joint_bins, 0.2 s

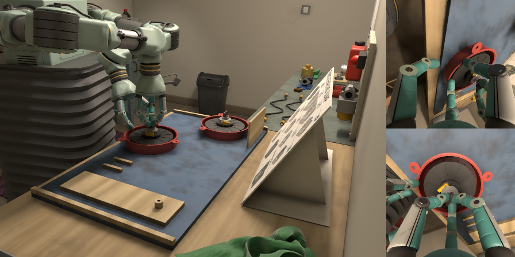R joints 97 42 -104 112 -118 95 -65, 459 -195 87, 0 0 -100, 27 -96 0, 4, tips 0 -10 146, 6 5 145, -8 8 144. L joints 84 -2 -103 118 -162 99 120, 384 -138 48, 42 -27 -87, 85 46 27, 52, tips 0 37 146, 29 -16 146, -29 -15 146. Torso joints 372. Base. Camera 767 -1119 452, -18 91 -37, 98 20 3

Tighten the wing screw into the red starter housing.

120 129 139 129 119 138 213 0 128 129 127 128 127 127 127 127 128 128 128 128 128 128 128 128 85 128 127 127 127 129 128 129 129 128 128 128 128 128
